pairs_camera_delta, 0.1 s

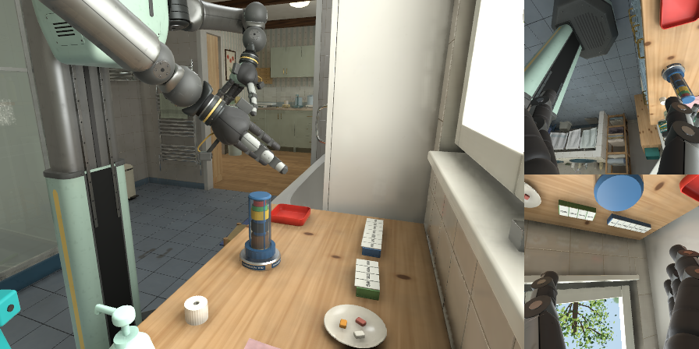R 24 -33 671, 77 59 26, -14 -25 96, 126, tips 0 -75 145, 23 74 147, 0 74 147, -23 74 147. L -81 -203 996, -24 97 -3, 74 16 -65, 126, tips 0 76 145, 23 -103 129, 0 -74 147, -23 -103 129. Base. Camera 385, 0 -97 -25

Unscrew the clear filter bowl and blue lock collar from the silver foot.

R: position x=-3 y=+1 z=+2 rotation rx=-0.4 ry=+1.0 rz=+4.2 thumb thumb_x=+0 thumb_y=+2 thumb_z=+0 index index_x=+0 index_y=-3 index_z=+0 middle middle_x=+0 middle_y=-3 middle_z=+0 ring ring_x=+0 ring_y=-3 ring_z=+0 | L: position x=+3 y=+9 z=-6 rotation rx=-0.8 ry=-2.1 rz=+0.3 thumb thumb_x=+0 thumb_y=+0 thumb_z=+0 index index_x=+0 index_y=+0 index_z=+0 ring ring_x=+0 ring_y=+0 ring_z=+0 | base forward=+0 left=+0 turn_left=+0.0
